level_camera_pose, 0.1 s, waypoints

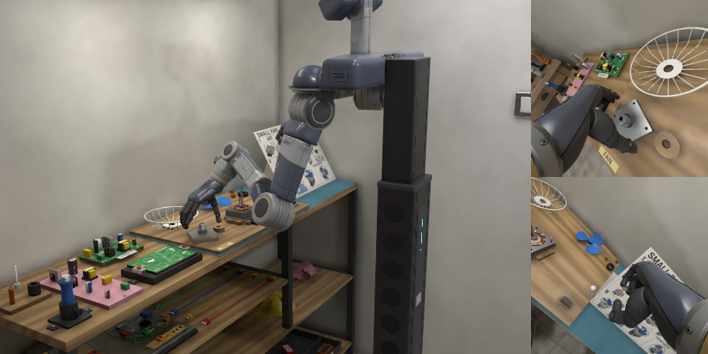R 88 435 2170, 0 100 0, -94 0 35, 16, tips 17 25 106, 17 69 108, 6 44 74, -10 40 66, -21 39 59. L -211 586 1771, 0 100 0, 93 0 36, 96, tips 15 9 124, 21 -102 125, 4 -102 125, -12 -103 122, -28 -102 104. Base. Camera 1476, 0 24 97, 100 2 0
R522609792500600500406500535016t500500500i500500500m500500500r500500500l500500500 L447647693500600500593500536096t500500500i500500500m500500500r500500500l500500500 B500500500

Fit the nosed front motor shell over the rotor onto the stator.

Ri501500500l501500500 L447652693500600500594500535096r500499500l499500500
